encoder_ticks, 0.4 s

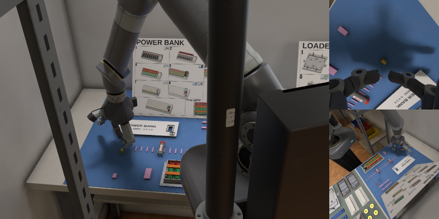R joints -36 40 -4 109 -5 32 6, 504 286 57, 5 1 -100, 96 29 5, 15, tips 0 -20 157, 30 119 162, 0 18 160, -30 122 160. Torso joints 819. Base. Camera -499 339 860, 80 -17 -57, -24 -97 -5
1634,2507,2004,3290,1992,2414,2115,15,0,-20,157,30,119,162,0,18,160,-30,122,160,819,0,0,2048

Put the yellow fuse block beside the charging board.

1514,2521,1882,3302,2105,2401,2439,15,0,-21,157,30,125,157,0,18,160,-30,126,156,819,0,0,2048
